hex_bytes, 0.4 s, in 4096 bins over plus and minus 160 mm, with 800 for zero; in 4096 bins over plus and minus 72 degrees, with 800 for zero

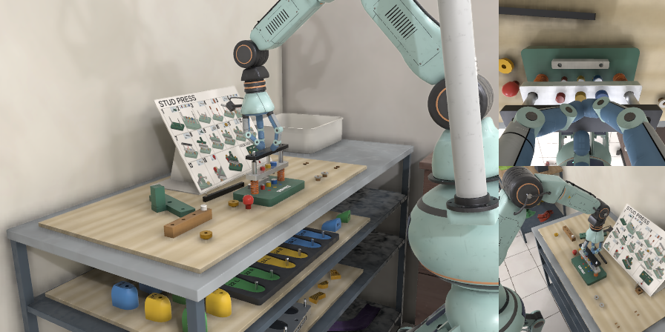R 26 296 1358, 9 99 -5, 89 -6 45, 15, tips 0 -4 144, 6 3 146, -31 18 146. Base. Camera 441, -1 25 97, 100 3 0

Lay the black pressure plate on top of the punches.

81A7FC8BE800800800C50800800800800800800800800800800800800
